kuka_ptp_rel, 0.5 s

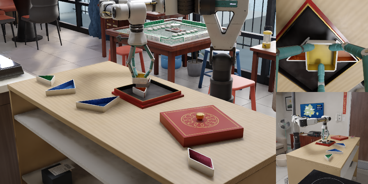R joints 78 76 -72 109 -91 96 56, 434 -357 80, 0 1 -100, -91 40 0, 42, tips 0 -25 200, 20 12 199, -30 15 197. Torso joints 369. Base. Camera 2136 81 652, -91 -23 -35, -25 97 -1

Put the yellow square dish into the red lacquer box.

PTP_REL {A1 -2.39, A2 -0.09, A3 -1.18, A4 -0.05, A5 -1.66, A6 -2.40, A7 -0.51}
GRIP(82.2)
